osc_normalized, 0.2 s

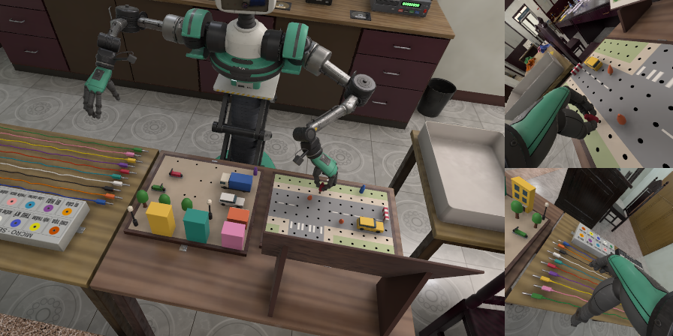R 460 -422 1024, 1 0 -100, 98 -17 1, 96, tips 15 -12 123, 21 106 124, 4 106 125, -13 107 122, -28 104 102. L 499 400 862, 1 2 -100, -23 -97 -2, 7, tips 15 -35 125, 24 -56 125, 7 -58 125, -10 -43 56, -22 -42 51. Base. Camera 1331 264 1790, -67 -10 -73, -21 98 5

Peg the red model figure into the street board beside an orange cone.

[0.000, 0.000, 0.000, 0.000, 0.000, 0.000, -1.00, 0.000, 0.000, 0.000, 0.000, 0.000, 0.000, 0.000, 0.000, 0.000, 0.000, 0.000, 0.000, 0.000, 0.000, 0.000, 0.002, 0.000, -0.021, 0.000, 0.000, 0.000, 1.00, 0.000, 0.000, 0.000, 0.000, 0.000, 0.000, 0.000, 0.000, 0.000, 0.000, 0.000, 0.000, 0.000, 0.000, 0.000, 0.000, 0.000, 0.000]
